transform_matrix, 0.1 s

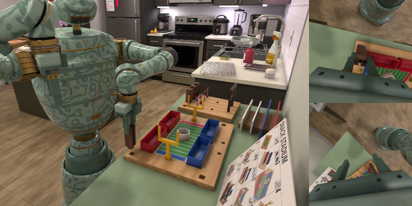R 429 -273 346, 1 0 -100, -97 26 -1, 71. L 446 -32 141, -1 0 -100, -26 96 1, 31. Base. Camera 993 -480 566, -62 67 -41, 73 68 0
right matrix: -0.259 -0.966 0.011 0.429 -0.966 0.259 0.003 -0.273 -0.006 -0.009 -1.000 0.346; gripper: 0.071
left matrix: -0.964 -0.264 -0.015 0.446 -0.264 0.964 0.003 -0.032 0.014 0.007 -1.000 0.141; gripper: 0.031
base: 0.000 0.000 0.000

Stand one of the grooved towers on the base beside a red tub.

right matrix: -0.259 -0.966 0.013 0.429 -0.966 0.259 0.004 -0.273 -0.007 -0.011 -1.000 0.346
left matrix: -0.963 -0.270 -0.013 0.447 -0.270 0.963 -0.007 -0.033 0.014 -0.004 -1.000 0.123; gripper: 0.000
